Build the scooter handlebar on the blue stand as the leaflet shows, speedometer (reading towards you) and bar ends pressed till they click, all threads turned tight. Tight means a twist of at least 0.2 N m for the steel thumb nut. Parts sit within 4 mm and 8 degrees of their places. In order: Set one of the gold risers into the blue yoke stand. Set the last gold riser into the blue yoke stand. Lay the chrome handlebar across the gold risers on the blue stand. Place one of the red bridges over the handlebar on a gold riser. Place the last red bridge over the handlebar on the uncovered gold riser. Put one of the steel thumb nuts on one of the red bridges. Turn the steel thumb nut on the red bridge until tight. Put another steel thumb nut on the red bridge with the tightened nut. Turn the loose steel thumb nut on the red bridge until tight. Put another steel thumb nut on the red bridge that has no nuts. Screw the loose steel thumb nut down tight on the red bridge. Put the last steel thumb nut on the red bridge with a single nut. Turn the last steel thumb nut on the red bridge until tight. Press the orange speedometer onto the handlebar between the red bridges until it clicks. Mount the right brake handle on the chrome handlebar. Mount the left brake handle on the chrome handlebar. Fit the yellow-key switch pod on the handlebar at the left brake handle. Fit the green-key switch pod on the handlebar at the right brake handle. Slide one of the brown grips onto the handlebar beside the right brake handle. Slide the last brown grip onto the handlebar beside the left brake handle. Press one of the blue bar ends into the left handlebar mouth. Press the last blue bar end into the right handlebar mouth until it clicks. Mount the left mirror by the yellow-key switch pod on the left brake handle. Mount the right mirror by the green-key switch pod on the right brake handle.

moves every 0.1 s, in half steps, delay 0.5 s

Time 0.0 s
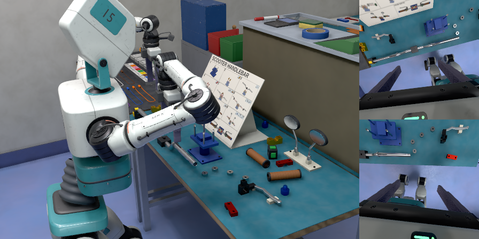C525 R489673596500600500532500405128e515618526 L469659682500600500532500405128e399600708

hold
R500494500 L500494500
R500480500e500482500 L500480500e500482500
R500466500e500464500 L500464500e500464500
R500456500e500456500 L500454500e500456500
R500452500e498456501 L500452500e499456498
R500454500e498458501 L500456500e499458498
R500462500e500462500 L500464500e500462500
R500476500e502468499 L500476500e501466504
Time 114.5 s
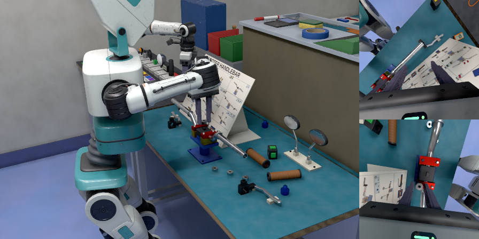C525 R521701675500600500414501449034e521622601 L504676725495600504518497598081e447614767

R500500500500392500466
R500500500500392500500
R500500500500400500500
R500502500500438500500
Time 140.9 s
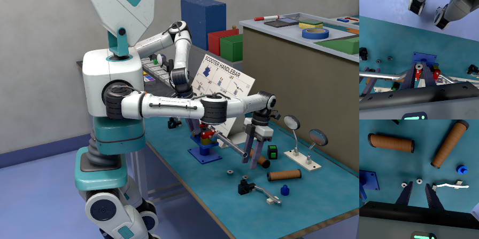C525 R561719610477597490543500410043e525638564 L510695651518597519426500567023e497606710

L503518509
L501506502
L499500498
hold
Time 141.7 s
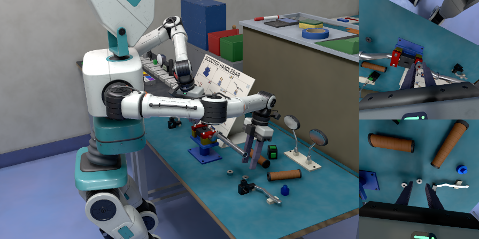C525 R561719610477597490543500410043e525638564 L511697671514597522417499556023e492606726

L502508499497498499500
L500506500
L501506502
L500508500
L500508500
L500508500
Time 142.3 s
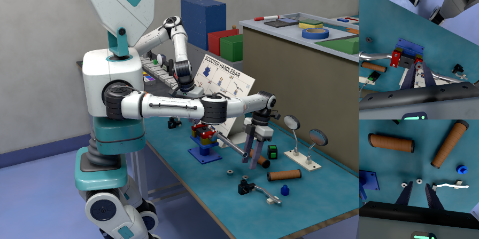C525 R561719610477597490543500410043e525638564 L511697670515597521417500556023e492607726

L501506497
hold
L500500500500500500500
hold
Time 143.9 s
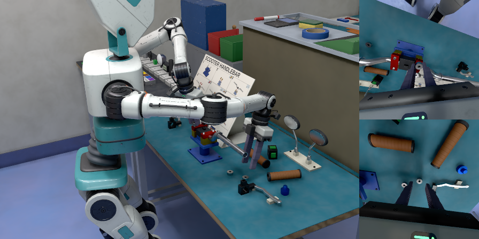C525 R561719610477597490543500410043e525638564 L511699671518597519427500568023e492608727

L502502493498572501500
L502502493498572501500
L502502493499572498500e473510534
L501502491499572498500
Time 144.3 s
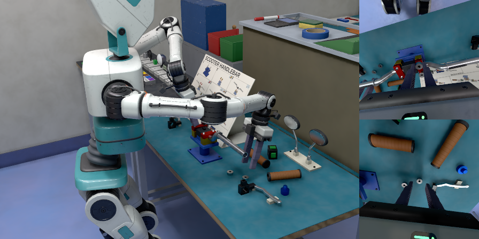C525 R561719610477597490543500410043e525638564 L511699670525597507473500596023e488608735

L501502491500572500500
L501502491500574500500
L499502492497568499514
L501502491497542499500
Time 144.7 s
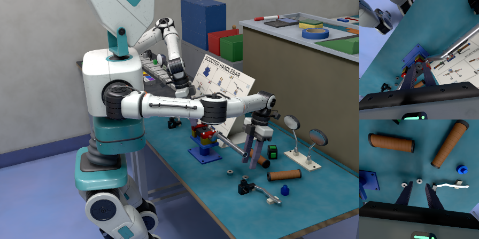C525 R561719611477597489543500410043e525638564 L511700670525597491534500594023e480611746

hold
hold
hold
hold
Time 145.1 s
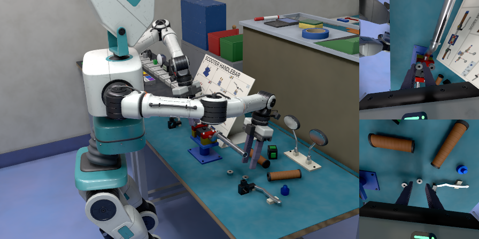C525 R561719611477597489543500410043e525638564 L511700670517597481573500568023e477614750

hold
L501500502506458506500e516478480
L500502506510416511500
L499502504511400513500
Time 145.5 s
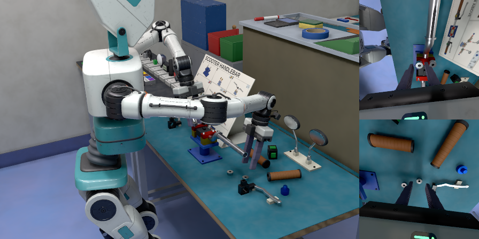C525 R561719610477597490543500410043e525638564 L511700669515596478581500559037e476615751

L499502504508398516500e534476451
L497502505504398518500
L497502503501400516500
L496500501497400518500e513496481
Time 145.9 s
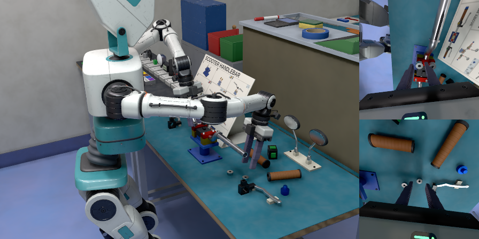C525 R561719611477597489543500410043e525638564 L511700669516597484566501575037e478614750

L496500499494400515500
L497500499496400508500
L500502500497398503463
L500500500498398501500e496482493
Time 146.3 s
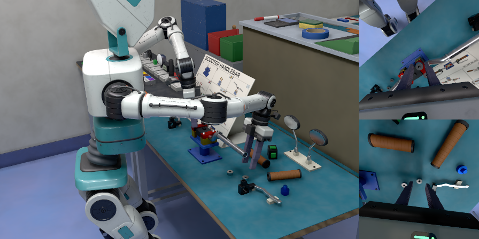C525 R561719610477597489543500410043e525638564 L511700670508600501485500599037e486609738

L500500500500406500500
L500500500502444499500
L498500501500488500500
L498500501500544500500
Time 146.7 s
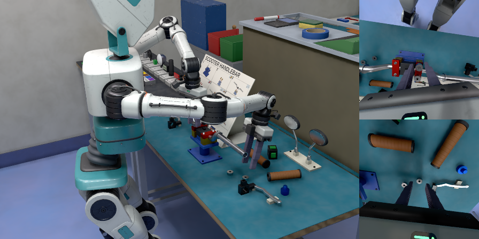C525 R561719610477597489543500410043e525638564 L510700670500600500427500568037e487608737

L498500501500592500500
L498500501500612500500
L500500500500614500500
L500500500500612500500e503512501
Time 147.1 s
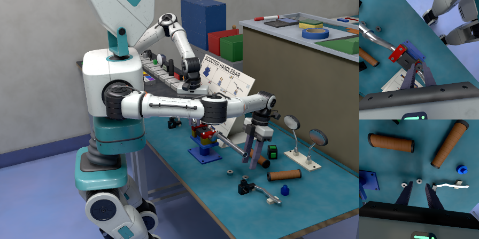C525 R561719610477597490543500410043e525638564 L510700670500600500402500521023e486605735

L500500500500612500500
L500500500500612500500
L499500498500612500500
L501500497500612500500
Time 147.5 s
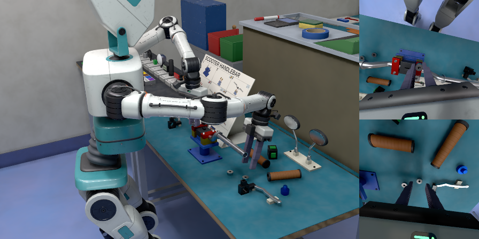C525 R561719610477597489543500410043e525638564 L510700670500600500445500583023e486609737

L501500497500612500500e503506497
L501500497500612500500
L501500496500612500500
L499500496500612500500
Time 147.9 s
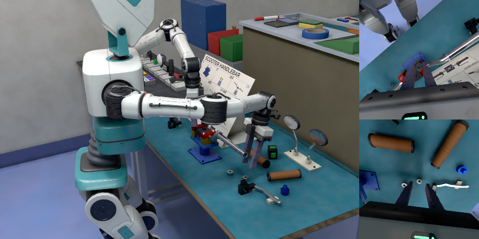C525 R561719610477597489543500410043e525638564 L510700670500600500516500599023e487611738

L499500496500614500500
L499500496500614500500e503510501
L498500494500612500500
L498500494500612500500e501504502
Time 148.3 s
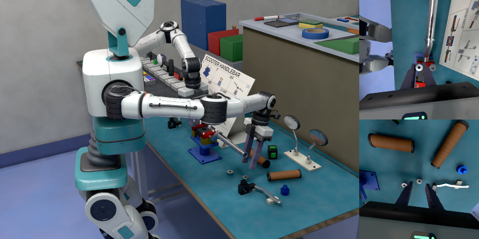C525 R561719611477597489543500410043e525638564 L510701670500600500590500543023e487615739

L496500495498614501500
L496500495498614501500
L496500495498612501500
L495500497499612503500e501508502
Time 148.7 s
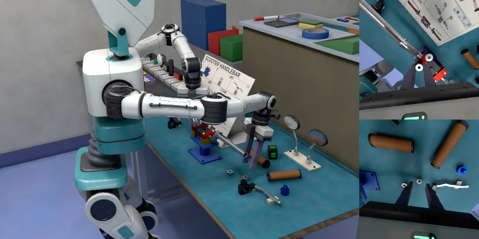C525 R561719610477597489543500410043e525638564 L511701671500600501592500460023e488618740

L495500497501612502500
L495500497501612502500
L495500497501614502511e501506502
L496500499501614502500
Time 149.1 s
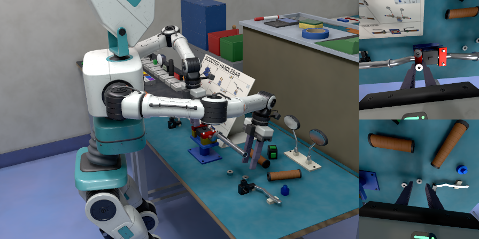C525 R561719610477597489543500410043e525638564 L511701670501600500539500408023e488619740

L496500499501604502500
L496500499501564502500
L500500500500522500500
hold
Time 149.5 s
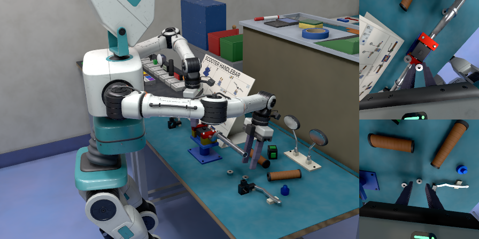C525 R561719610477597489543500410043e525638564 L511701670501600500446500416023e488622741

hold
hold
hold
L500500500500452500500e501490496
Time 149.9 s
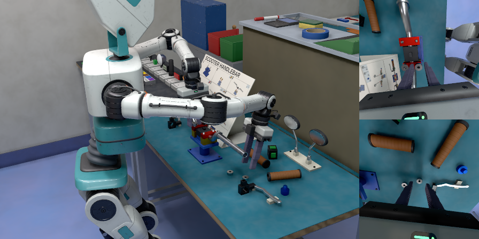C525 R561719610477597490543500410043e525638564 L510701670500600500412500452034e488623741

L500500500500404500500
L500500500500390500500
L498500501500388500500
L498500501500388500500e500486494
L500500500500388500500
L501500497500388500500
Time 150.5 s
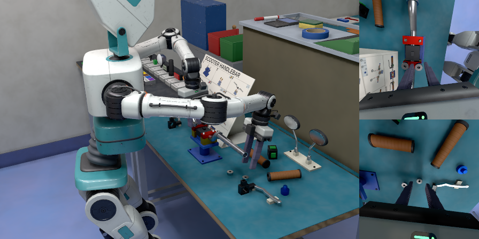C525 R561719610477597490543500410043e525638564 L510701670500600500435500424034e488622741

L500500500500388500500
L500500500500388500500e499490498
L500500500500388500500
L500500500500388500500
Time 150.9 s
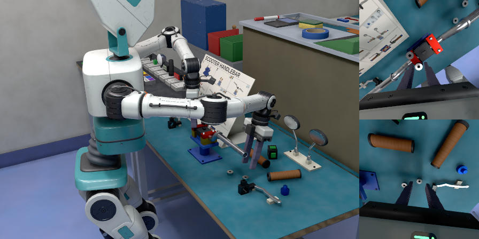C525 R561719610477597489543500410043e525639564 L510701670500600500514500401034e488619740

L500500500499388498500e497488499
L500500500499388498500
L500500500500388500500
L500500500500388500500e499486496
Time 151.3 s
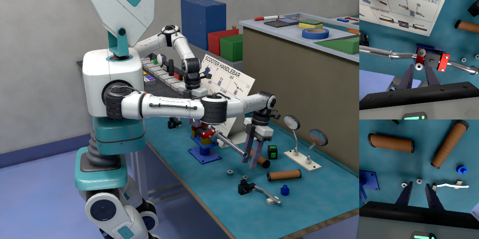C525 R561719610477597489543500410043e525638564 L510701670500600501578501438034e488618740

L500500500499388498500
L500500500499388498500
L500500500500388500500e499486496
L500500500500388500500
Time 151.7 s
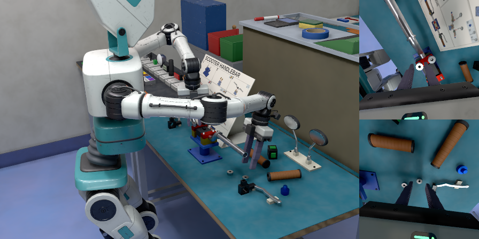C525 R561719610477597489543500410043e525638564 L510701670500600501596500529034e488616739

L500500500500388500500
L500500500500388500500
L500500500500388500500e497480492
L499500498499390498500
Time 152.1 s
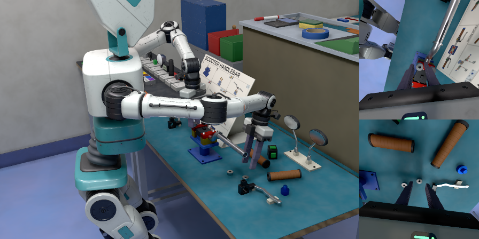C525 R561719610477597489543500410043e525638564 L510701670500600500541500591034e487613738

L500498500499390498466
L500500500500388500500
L500500500500394500500
L500500500500436500500
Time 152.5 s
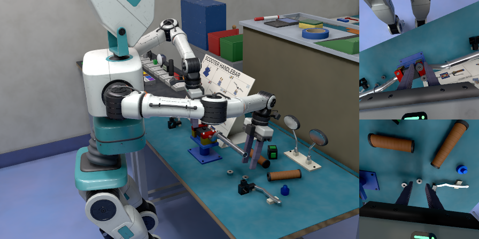C525 R561719610477597489543500410043e525638564 L510701670500600500458500591034e487610737

L498500501500486500500e499492496
L498500501500544500500
L498500501501590502500
L498500501501610502500
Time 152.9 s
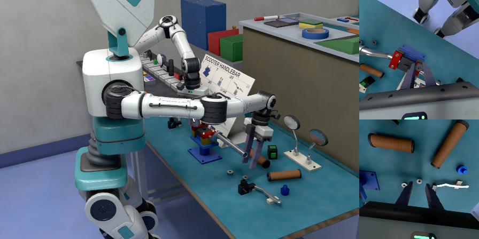C525 R561719610477597489543500410043e525638564 L510701670500600500408500538024e486607736

L500500500500612500500
L500500500500612500500e501512504
L502500499500612500500
L502500499500612500500
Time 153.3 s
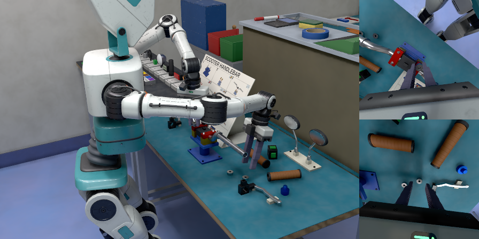C525 R561719610477597490543500410043e525638564 L510701670500600500410500544023e486606736

L501500497500612500500
L501500497500614500500e504510499
L501500496500614500500
L501500496500612500500
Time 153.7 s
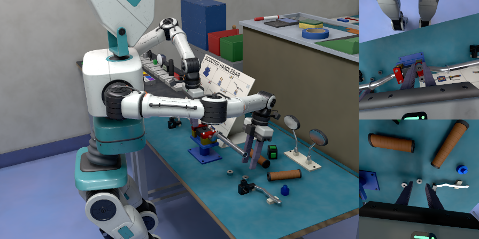C525 R561719611477597489543500410043e525638564 L510701670500600500474500597023e487610737

L500500494500612500500
L500500494500612500500e504510499
L500500494498612501500
L499500492498614501500
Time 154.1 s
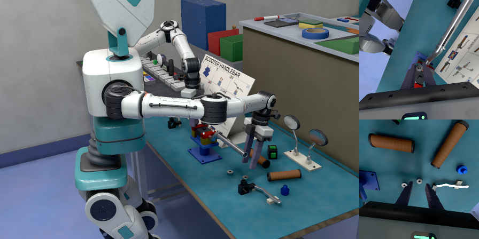C525 R561719611477597489543500410043e525638564 L510701671500600500565500576023e487614739

L497500492498614501500e502508499
L497500492499612503500e502506499
L496500493499612503500e502508499
L496500493499614503500
